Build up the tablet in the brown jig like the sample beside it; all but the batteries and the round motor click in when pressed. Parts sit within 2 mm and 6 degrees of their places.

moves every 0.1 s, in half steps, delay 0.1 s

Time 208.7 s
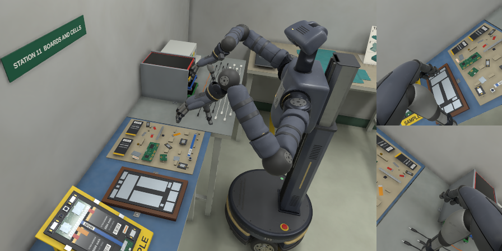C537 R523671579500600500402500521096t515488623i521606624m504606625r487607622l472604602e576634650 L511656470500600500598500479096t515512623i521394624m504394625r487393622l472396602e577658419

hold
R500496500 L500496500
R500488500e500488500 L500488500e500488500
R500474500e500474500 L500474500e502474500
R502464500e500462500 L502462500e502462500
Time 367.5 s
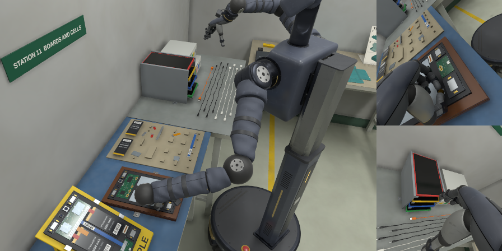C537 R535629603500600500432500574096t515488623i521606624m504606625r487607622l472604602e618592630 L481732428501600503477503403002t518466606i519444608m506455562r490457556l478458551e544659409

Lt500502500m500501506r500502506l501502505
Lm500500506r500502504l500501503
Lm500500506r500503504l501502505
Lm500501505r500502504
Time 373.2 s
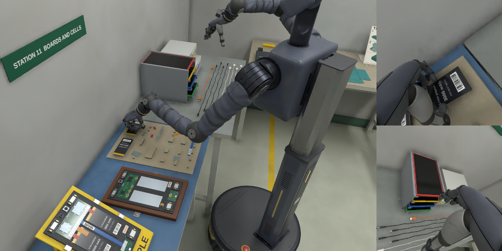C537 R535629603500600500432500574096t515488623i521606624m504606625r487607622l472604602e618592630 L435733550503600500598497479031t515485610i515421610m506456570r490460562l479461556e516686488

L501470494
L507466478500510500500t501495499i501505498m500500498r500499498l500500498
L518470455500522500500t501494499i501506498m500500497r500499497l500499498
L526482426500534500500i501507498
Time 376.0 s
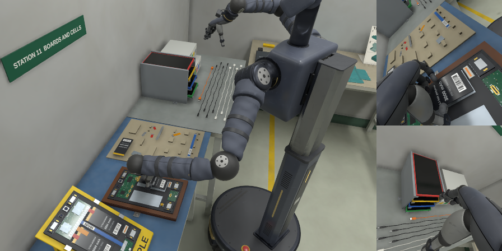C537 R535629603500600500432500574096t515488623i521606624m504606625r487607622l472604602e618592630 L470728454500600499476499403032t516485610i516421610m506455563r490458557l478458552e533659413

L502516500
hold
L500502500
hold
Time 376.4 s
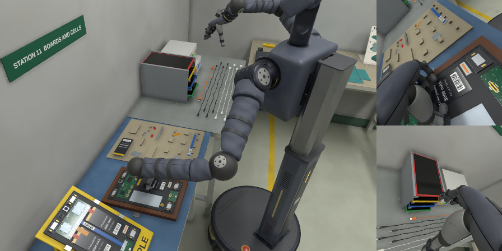C537 R535629603500600500432500574096t515488623i521606624m504606625r487607622l472604602e618592630 L470732454500600498476498403032t515485610i516422610m506455563r490458557l478458552e533660414

hold
L501502504
L501502506500498500500
L498500502
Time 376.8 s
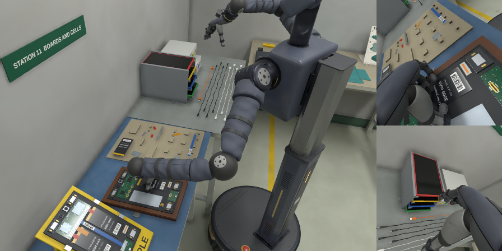C537 R535629603500600500432500573096t515488623i521606624m504606625r487607622l472604602e618592630 L470732454500600498476498403032t515485610i516422610m506455563r490458557l478458552e533661414

L496500499
L497500497
L501500496
L503502497
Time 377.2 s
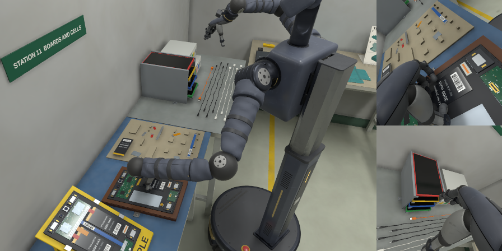C537 R535629603500600500432500574096t515488623i521606624m504606625r487607622l472604602e618592630 L470732454500600498477498403032t515485610i516422610m506455563r490458557l478458552e533661414

L506502501
L505502503
L501500506
L500500502
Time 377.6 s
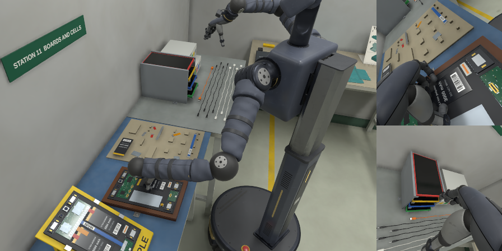C537 R535629603500600500432500574096t515488623i521606624m504606625r487607622l472604602e618592630 L470732454500600498477498403032t515485610i516422610m506455563r490458557l478458552e533661414

hold
L500500498
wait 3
Lt500496499i500503500
L500498500t499500500i500501500
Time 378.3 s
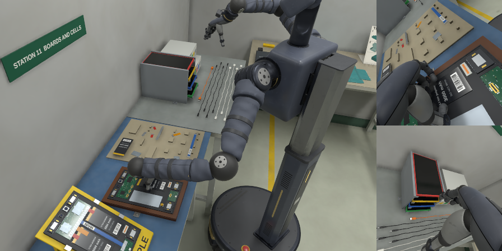C537 R535629603500600500432500574096t515488623i521606624m504606625r487607622l472604602e618592630 L470732454500600498477498403032t515485610i516422610m506455563r490458557l478458552e533661414

L500494500t500502503i500498503
L500492500t500502504i500497505
L500494500t501503505i500496506m500501502r500501501l500501501
Lt500503503i500497503m500501505r500502503l501502503
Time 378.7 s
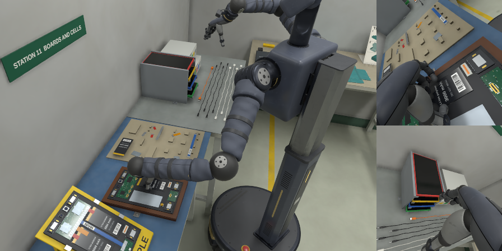C537 R534629603500600500432500574096t515488623i521606624m504606625r487607622l472604602e618592630 L470731454500600498477498403034t515487612i515420613m506455563r490458557l478458552e533660414

Li499497502m500501505
Li500496501m500500504r500501502
L500502500t500501501i499495504m500500502r500500502l500500502
L499494496496500501500t500502504i499492506m500500503r500500502l500500503
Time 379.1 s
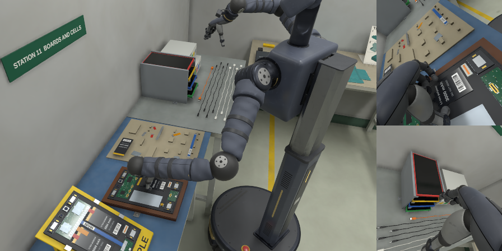C537 R535629603500600500432500573096t515488623i521606624m504606625r487607622l472604602e618592630 L470730454500600498477499403037t515490615i515418616m506456568r490460560l479460554e533660414

L495486489490500502500t500502503i499491505m500500504r500500502l500500504
L492482481488500503500t500502502i500491503r500500502l501501502
L490480474488500503500i500496501m500500503r500500502l501500502
L489484468488500503500t500501501i500502499r500500502
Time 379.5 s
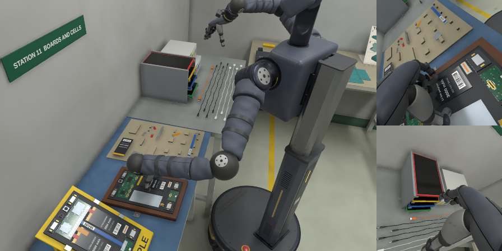C537 R535629603500600500432500573096t515488623i521606624m504606625r487607622l472604602e618592630 L469727451499600493477493403044t515492619i515410622m506456573r490460563l478461558e533658412

L488494466489500505500i500504498r500500502l500500501
L493504477492500502500r500500502
L498508490496500501500
L500512498
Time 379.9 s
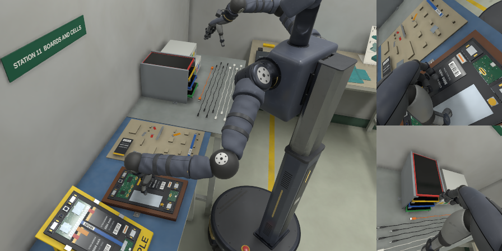C537 R535629603500600500432500574096t515488623i521606624m504606625r487607622l472604602e618592630 L467726445497599486477486404043t515493620i515413620m506456574r490460565l478461559e532655411

L500514500
L500510500
hold
hold
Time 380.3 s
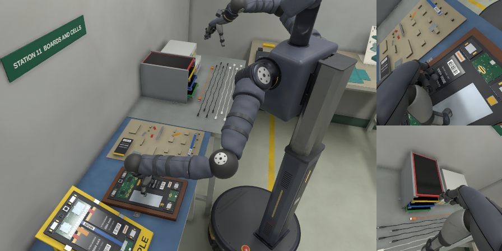C537 R535629603500600500432500574096t515488623i521606624m504606625r487607622l472604602e618592630 L467727445497599486477486404043t515493620i515414620m506456574r490460566l478461559e532656412

L500490498t500499498i500502497e499488494
L498474502498498500500t500495492i500505493
L490468519500488500500i500505492
L480474537502476500500t500497496i500501500
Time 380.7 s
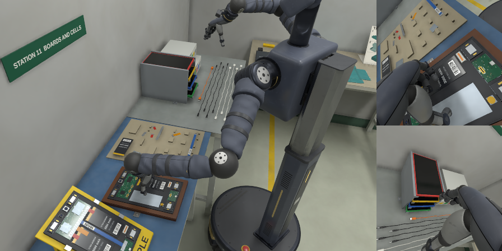C537 R534629603500600500432500574096t515488623i521606624m504606625r487607622l472604602e618592630 L466725445497599486478485404039t515491617i515417616m506456574r490460566l478461559e532654411

L468486557502462500500t500497500i500503499m500500499r500500499
L459496571504452499500t500500498i500500498m500501500r500500501
L454500576504448501500t500500498i500500497m500500501
L454500578504448501500m500500501r500500501
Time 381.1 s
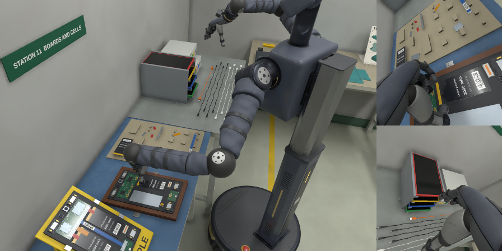C537 R535629603500600500432500574096t515488623i521606624m504606625r487607622l472604602e618592630 L461722454500599486499486401033t515487613i515420613m506456574r490460565l478461559e529656413

L456498578504448501500e475510518
L456498578505448503500
L456500578505448503500
L456500578503446503500
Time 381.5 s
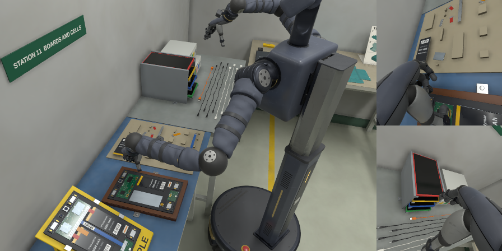C537 R535629603500600500432500574096t515488623i521606624m504606625r487607622l472604602e618592630 L451722473505599491541490409034t515487611i515419611m506456575r490460566l478461559e524659417

L456500578503446503500
L458500577503448503500
L458500577503448503500e478548565
L456502576503446505500
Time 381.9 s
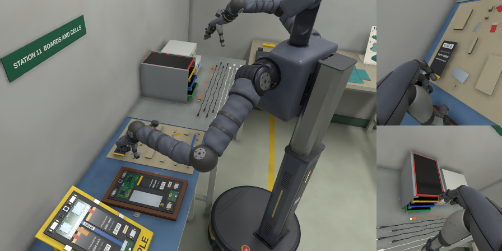C537 R534629603500600500432500574096t515488623i521606624m504606625r487607622l472604602e618592630 L442722488506600494569492428034t515487611i515419611m506456575r490460566l478461559e517664426

L456510576503446505500
L460518575501448504500
L467528563501458504500
L475532545501470504500
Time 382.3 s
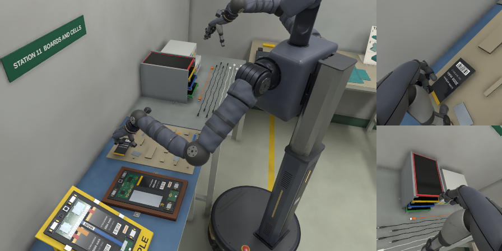C537 R535629603500600500432500574096t515488623i521606624m504606625r487607622l472604602e618592630 L432724506504600499593496465034t515487611i515419611m506456575r490460566l478461559e513675445

L488524521500484502500
hold
hold
hold
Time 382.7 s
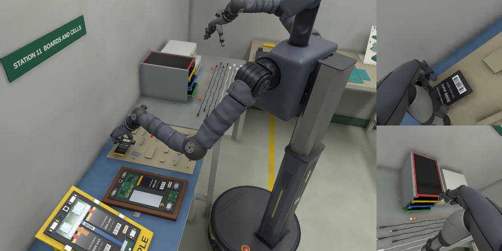C537 R534629603500600500432500574096t515488623i521606624m504606625r487607622l472604602e618592630 L428728513503600500598497478034t515487611i515419611m506456575r490460566l478461559e512679455

hold
hold
L498510498
L498518498
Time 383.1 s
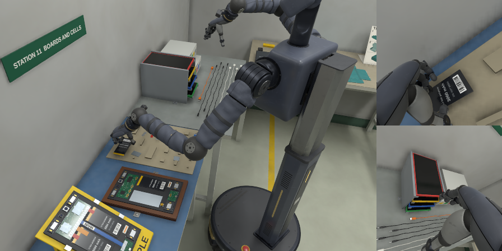C537 R534629603500600500432500574096t515488623i521606624m504606625r487607622l472604602e618592630 L428728513503600500598497478034t515487611i515419611m506456575r490460566l478461559e512679454

L498522498
L498520500500498502500
L500512500
L502504500498500500500
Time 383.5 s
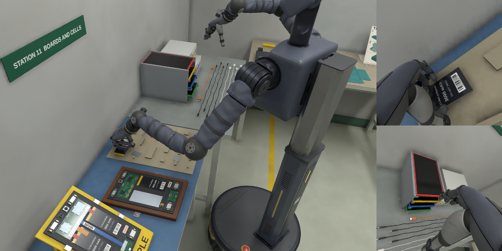C537 R534629603500600500432500574096t515488623i521606624m504606625r487607622l472604602e618592630 L428732512502600500598498479034t515487611i515419611m506456575r490460566l478461559e513680456

hold
L500500500500500500500
Lt501496496i501504496
Lt501495496i501505496
L500502500t500498498i501505497
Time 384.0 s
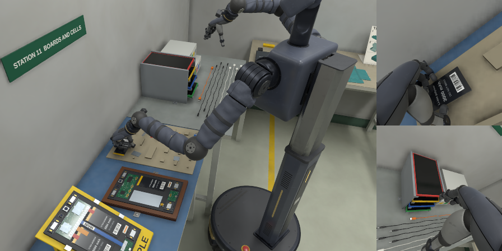C537 R535629603500600500432500574096t515488623i521606624m504606625r487607622l472604602e618592630 L428733512502600499598498479033t515487610i515420610m506456575r490460566l478461559e513680456

Lt499500502i500502501m500500499r500500499
Lt499497502i500505501m500500497r500500497l501500498
Lt499495501
Lt500496499i501504499m500500497r500500497l501500497
